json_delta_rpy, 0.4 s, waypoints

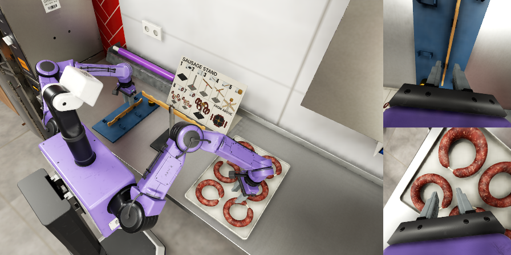R 463 -377 72, -25 18 -95, 57 82 0, 43. L 474 404 80, 0 0 -100, -13 99 0, 30. Base. Camera -76 -586 1104, 49 45 -75, 70 -71 4

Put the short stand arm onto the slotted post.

{"right": {"position": {"x": 0.2, "y": -0.2, "z": -0.2}}, "left": {"position": {"x": 0.1, "y": 0.2, "z": -43.5}}, "base": {"forward": 0.2, "left": 0.0, "turn_left": 0.0}}
